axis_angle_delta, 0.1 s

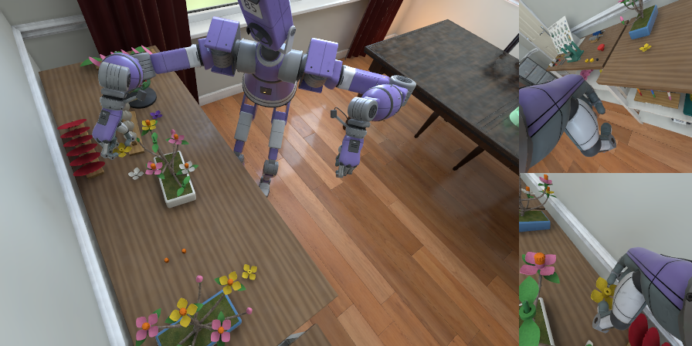R 591 -370 237, 7 16 -99, 97 -25 3, 20, tips 17 22 106, 17 70 108, 7 43 70, -10 41 61. L 441 324 192, 0 0 -100, -100 -4 0, 9, tips 17 -30 106, 18 -64 107, 7 -43 74, -10 -41 66. Base. Camera 1024 77 923, -56 -2 -83, -19 98 11

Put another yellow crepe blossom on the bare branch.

right position: -2.0 3.1 3.7; rotation: -0.20 0.18 -0.96 4.2; gripper: 1.8; thumb: 0.0 0.1 -0.1; index: 0.0 -0.3 -0.1; middle: 0.0 0.0 0.0; ring: 0.0 0.0 0.1
left position: 0.0 0.0 0.0; gripper: 0.9; thumb: 0.0 0.0 0.0; index: 0.0 0.0 0.1; middle: 0.0 0.0 -0.1; ring: 0.0 0.0 0.0
base: 0.0 0.0 0.0
